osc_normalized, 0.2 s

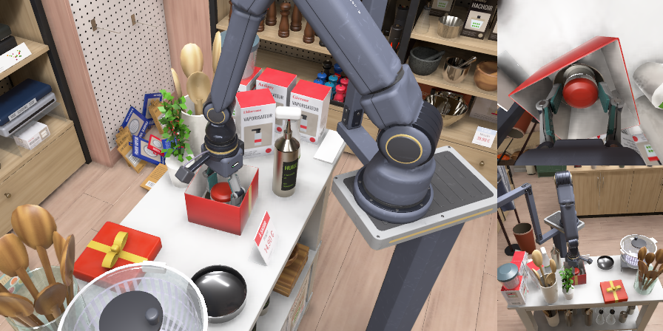R 350 -214 48, 0 0 -100, 44 -90 0, 62. Camera 532 431 761, -25 -68 -69, -94 34 0

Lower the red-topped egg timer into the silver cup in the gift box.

[0.001, -0.002, 0.054, 0.000, 0.000, 0.000, -0.30]
